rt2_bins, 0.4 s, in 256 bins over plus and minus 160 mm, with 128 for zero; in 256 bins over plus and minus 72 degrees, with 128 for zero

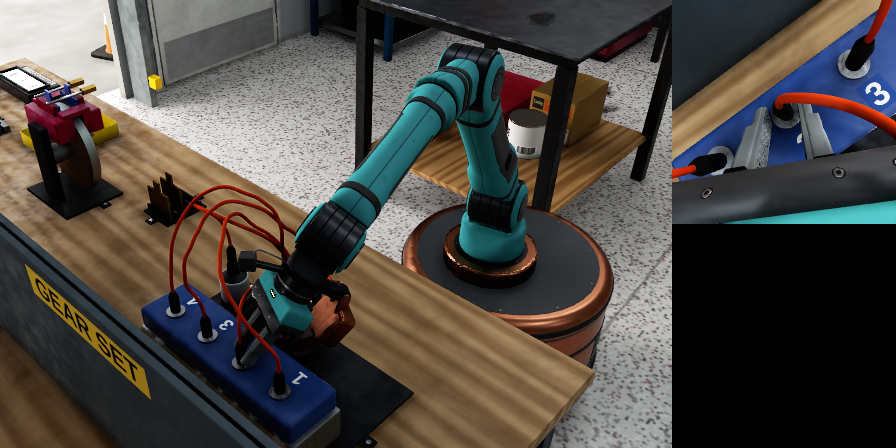R 899 554 136, 62 -1 -78, -1 -100 0, 27. Camera 1064 1336 929, -30 -76 -58, -93 38 -1

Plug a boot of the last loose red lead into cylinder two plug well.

0 86 128 133 128 128 128 191
